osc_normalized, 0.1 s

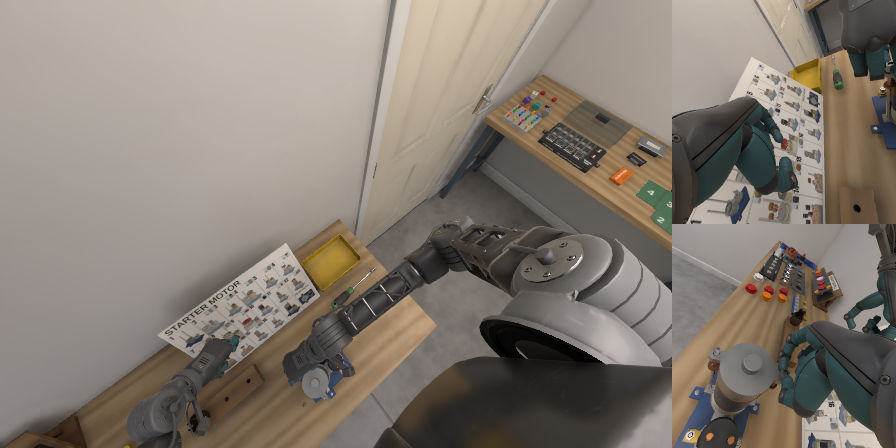R 233 50 199, -6 2 -100, 34 94 0, 0, tips 13 37 106, 24 55 109, 6 44 70, -10 41 62. L 401 161 232, 0 0 -100, -34 94 0, 13, tips 17 -27 106, 18 -67 108, 6 -44 74, -10 -40 66. Base. Camera 200 -46 1026, 28 -32 -90, -75 -66 0

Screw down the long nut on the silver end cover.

[0.000, 0.000, 0.000, 0.000, 0.000, 0.000, 1.00, 0.000, 0.000, 0.000, -0.006, -0.003, 0.000, 0.000, 0.000, 0.000, 0.000, 0.000, 0.000, 0.000, 0.000, 0.000, 0.000, 0.000, 0.000, 0.72, 0.000, 0.000, 0.000, 0.000, 0.000, 0.000, 0.000, 0.000, 0.000, 0.000, 0.000, 0.000, 0.000, 0.000, 0.000]
